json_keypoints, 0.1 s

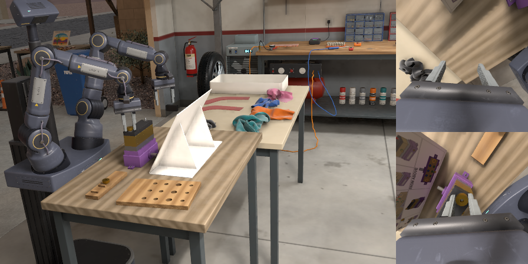R 416 -27 177, 0 0 -100, -80 -60 0, 28. L 398 376 181, 0 0 -100, -71 -71 0, 74. Base. Camera 1300 -1497 723, -34 88 -33, 94 34 -6
{"right": {"points": [415.8, -27.1, 297.4, 435.1, -13.2, 177.4, 396.8, -41.6, 177.4]}, "left": {"points": [397.5, 376.5, 301.0, 364.7, 342.8, 181.0, 431.1, 409.3, 181.0]}, "base": [0.0, 0.0, 0.000]}

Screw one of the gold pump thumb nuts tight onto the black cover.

{"right": {"points": [415.9, -27.4, 298.1, 434.9, -24.6, 178.0, 396.7, -31.1, 178.1]}, "left": {"points": [397.5, 376.5, 300.9, 364.8, 342.9, 180.9, 431.1, 409.4, 180.9]}, "base": [0.0, -0.2, 0.000]}
